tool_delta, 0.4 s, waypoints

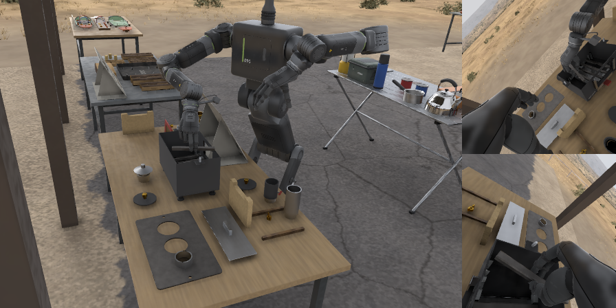R -119 677 1378, 0 100 0, 3 0 -100, 8, tips 15 34 124, 24 58 125, 7 58 125, -10 43 56, -22 42 51. L 161 438 1241, 0 100 0, 99 0 12, 96, tips 15 12 123, 21 -106 124, 4 -106 125, -13 -107 122, -28 -104 102. Base. Camera 883, 2 45 89, 100 -4 0

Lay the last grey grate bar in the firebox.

R500500567501500470492t503524490i497488495m498488494r500499500l500500500 L500500500500500500500 B500500500
